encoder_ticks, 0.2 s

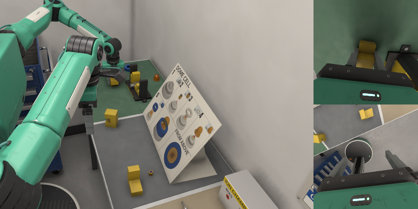R joints 118 53 -86 122 -61 103 -107, 420 -219 315, 0 0 -100, 0 -100 0, 110. L joints 108 73 -124 112 89 -72 134, 497 427 19, 0 -1 -100, 99 11 0, 40. Torso joints 632. Camera 483 -848 834, 16 78 -60, 99 -15 7
3395,2652,1067,3439,1354,3216,830,110,3271,2875,639,3317,3059,1230,3572,40,632

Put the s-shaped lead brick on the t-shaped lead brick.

3395,2652,1067,3438,1354,3216,830,110,3271,2874,639,3317,3059,1229,3572,0,632
